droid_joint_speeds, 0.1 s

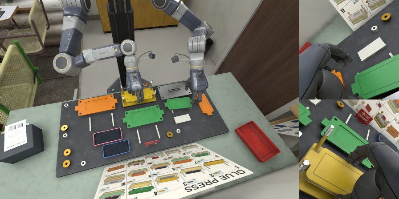R joints 18 56 -83 104 20 -95 75, 463 -2 52, 2 0 -100, 100 -1 2, 62, tips 15 8 125, 24 85 125, 6 85 125, -10 43 56, -22 42 51. L joints 56 63 -75 99 42 -76 35, 553 243 96, 2 0 -100, -100 0 -2, 70, tips 15 -5 124, 24 -90 125, 6 -89 125, -10 -40 66, -22 -39 59. Torso joints 546. Base. Camera 870 -79 654, -51 18 -84, 25 97 5

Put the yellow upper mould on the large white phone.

[-0.01, -0.03, -0.11, 0.04, -0.12, 0.04, 0.02, 0.51, 0.000, 0.000, 0.000, 0.000, 0.000, 0.000, 0.000, 0.000, 0.000, 0.000, 0.000, 0.000, 0.000, 0.000, 0.000, 0.00, 0.00, 0.00, 0.00, 0.00, 0.00, 0.00, 0.27, 0.000, 0.000, 0.000, 0.000, 0.000, 0.000, 0.000, 0.000, 0.000, 0.000, 0.000, 0.000, 0.000, 0.000, 0.000, 0.000, 0.000, 0.000, 0.00]
